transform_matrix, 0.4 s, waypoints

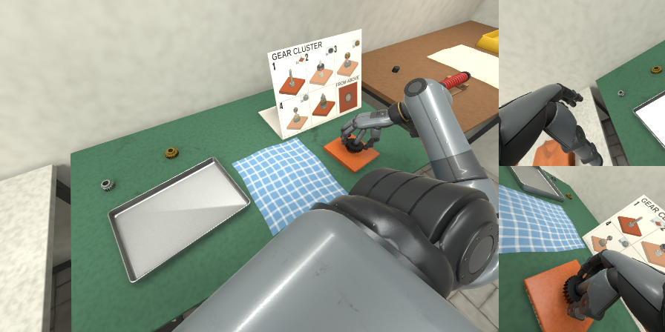R 231 -636 874, 1 0 -100, 92 38 1, 53, tips 16 9 124, 27 80 125, 6 79 125, -15 73 121. L 459 233 1134, 0 0 -100, -100 0 0, 96, tips 17 13 122, 29 -106 123, 6 -107 125, -18 -107 121. Base. Camera 106 -47 1377, 46 -39 -80, -65 -76 0
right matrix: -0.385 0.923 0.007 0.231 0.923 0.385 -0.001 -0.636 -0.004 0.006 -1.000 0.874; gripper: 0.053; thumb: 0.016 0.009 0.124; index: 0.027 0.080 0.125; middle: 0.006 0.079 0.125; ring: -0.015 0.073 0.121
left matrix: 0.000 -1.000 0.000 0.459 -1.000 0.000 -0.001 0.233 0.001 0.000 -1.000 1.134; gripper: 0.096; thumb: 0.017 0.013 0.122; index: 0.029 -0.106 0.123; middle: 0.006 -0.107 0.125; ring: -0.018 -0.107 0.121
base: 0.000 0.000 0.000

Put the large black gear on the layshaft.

right matrix: -0.386 0.922 0.005 0.232 0.922 0.386 0.003 -0.636 0.000 0.006 -1.000 0.874; gripper: 0.060; thumb: 0.016 0.006 0.124; index: 0.027 0.083 0.125; middle: 0.006 0.082 0.124; ring: -0.015 0.078 0.121
left matrix: 0.001 -1.000 0.000 0.460 -1.000 -0.001 0.000 0.232 0.000 0.000 -1.000 1.134
